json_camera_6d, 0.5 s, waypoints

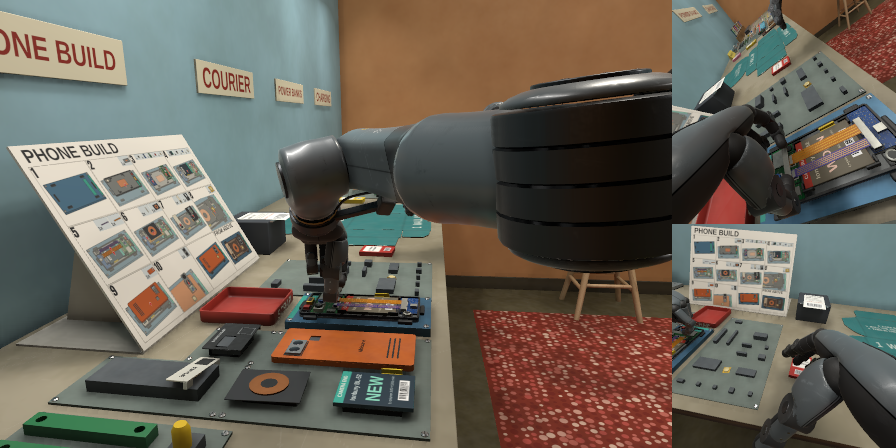R 203 -36 955, -15 94 -30, -94 -4 33, 96, tips 17 -13 122, 29 106 123, 6 107 125, -18 107 121. L -2 102 706, 4 97 24, -2 24 -97, 20, tips 16 -20 108, 26 -70 110, 6 -44 66, -13 -42 59. Base. Camera 1083, -3 -98 -21
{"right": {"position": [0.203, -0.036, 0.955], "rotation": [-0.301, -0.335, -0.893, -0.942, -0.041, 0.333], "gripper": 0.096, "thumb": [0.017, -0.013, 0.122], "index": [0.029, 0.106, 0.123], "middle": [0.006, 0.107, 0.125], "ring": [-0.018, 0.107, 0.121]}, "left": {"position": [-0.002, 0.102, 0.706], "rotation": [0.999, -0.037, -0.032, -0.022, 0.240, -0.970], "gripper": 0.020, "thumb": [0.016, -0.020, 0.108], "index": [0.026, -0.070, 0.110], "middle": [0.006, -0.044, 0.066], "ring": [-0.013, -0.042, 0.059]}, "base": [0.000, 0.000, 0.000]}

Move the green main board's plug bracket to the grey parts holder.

{"right": {"position": [0.204, -0.036, 0.955], "rotation": [-0.301, -0.321, -0.898, -0.942, -0.047, 0.333], "gripper": 0.096, "thumb": [0.017, -0.013, 0.122], "index": [0.029, 0.106, 0.124], "middle": [0.006, 0.107, 0.125], "ring": [-0.018, 0.107, 0.121]}, "left": {"position": [0.011, 0.088, 0.723], "rotation": [0.999, -0.037, -0.033, -0.023, 0.241, -0.970], "gripper": 0.006, "thumb": [0.019, -0.030, 0.105], "index": [0.025, -0.060, 0.105], "middle": [0.006, -0.045, 0.064], "ring": [-0.013, -0.042, 0.058]}, "base": [0.000, 0.000, -0.001]}
